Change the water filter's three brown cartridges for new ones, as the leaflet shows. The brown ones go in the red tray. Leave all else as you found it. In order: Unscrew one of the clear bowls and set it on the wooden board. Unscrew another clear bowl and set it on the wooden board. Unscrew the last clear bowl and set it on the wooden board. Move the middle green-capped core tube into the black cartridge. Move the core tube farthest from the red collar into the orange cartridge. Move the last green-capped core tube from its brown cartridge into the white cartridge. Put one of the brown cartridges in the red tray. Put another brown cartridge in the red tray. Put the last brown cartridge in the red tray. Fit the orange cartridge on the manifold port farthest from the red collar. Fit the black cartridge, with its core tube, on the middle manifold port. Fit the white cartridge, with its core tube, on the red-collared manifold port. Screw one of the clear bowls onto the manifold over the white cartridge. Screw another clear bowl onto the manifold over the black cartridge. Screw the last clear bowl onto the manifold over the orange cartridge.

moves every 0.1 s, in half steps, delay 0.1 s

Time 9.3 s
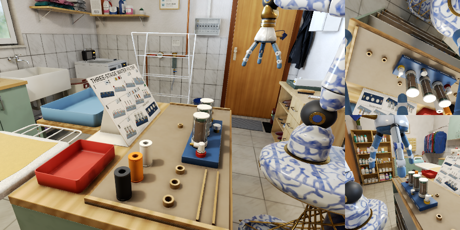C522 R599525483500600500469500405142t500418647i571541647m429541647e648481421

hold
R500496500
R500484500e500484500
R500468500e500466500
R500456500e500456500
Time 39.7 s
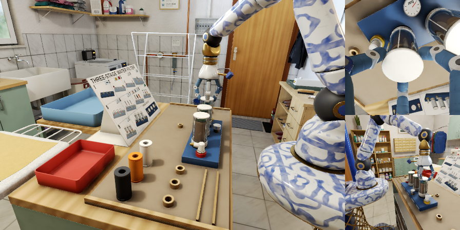C522 R538561459500600500415500447051t500467646i529516646m471517646e580463399

R502500501497392501500e508500507
R502500501498392499500m524484489
R500500500500394500500
R502500501500394500500
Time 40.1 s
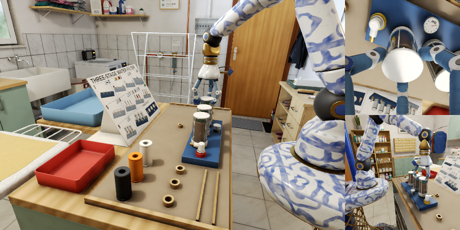C522 R538561459500600500480500402051t500467646i529517646m471517646e582463401

R500498500500418500500
R500496500500460500500
R501494498
R500494500
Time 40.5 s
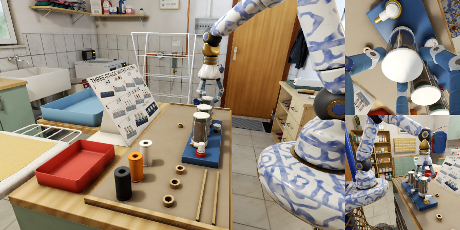C522 R538561459500600500527500404051t500466646i529516646m471516646e584463402

R500496500
hold
hold
hold
R500480500500516500500i476485489m525486488
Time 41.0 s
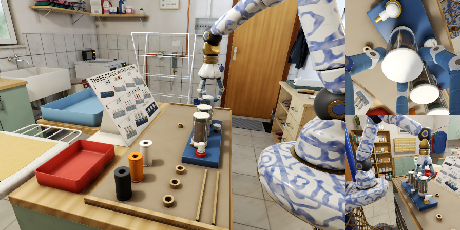C522 R538560459500600500527500404051t500466646i529516646m471516646e584463402

R500456500500532500500
R500430500500538500500
R499412502500538500500
R500404500498538499500
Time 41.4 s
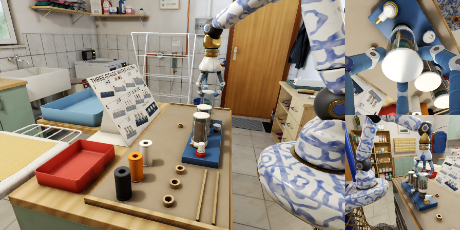C522 R538549459500600500504500400051t500466646i529516646m471517646e587461399

R497406501498538499500
R485428506500538500500
R467458509500538500500
R441494515498538499500
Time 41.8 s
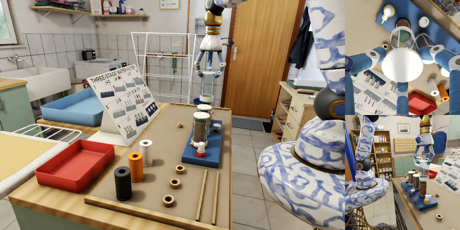C522 R536531460500600500476500403051t500466646i529516646m471517646e587461398

R422524520498538499500
R417546522500538500500
R419556521502538501500
R422564520502538501500i476485489m524484488
